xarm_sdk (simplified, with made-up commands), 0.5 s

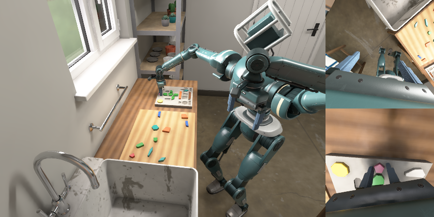R 281 -670 38, -1 0 -100, -29 -96 0, 36. L 381 239 451, 0 0 -100, 0 -100 0, 110. Base. Camera 867 614 887, -35 -74 -58, -90 44 -3
right.set_servo_cartesian([281.0, -669.9, 38.5, 179.8, 0.4, -16.9])
right.set_gripper_position(277)
left.set_servo_cartesian([380.7, 239.4, 451.2, -180.0, 0.0, 0.0])
left.set_gripper_position(850)
base.move(0.0, 0.0, 0.0)

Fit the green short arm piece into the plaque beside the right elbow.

right.set_servo_cartesian([292.9, -649.8, 70.6, 179.8, 0.3, -13.3])
left.set_servo_cartesian([380.7, 239.4, 451.3, -180.0, 0.0, 0.0])
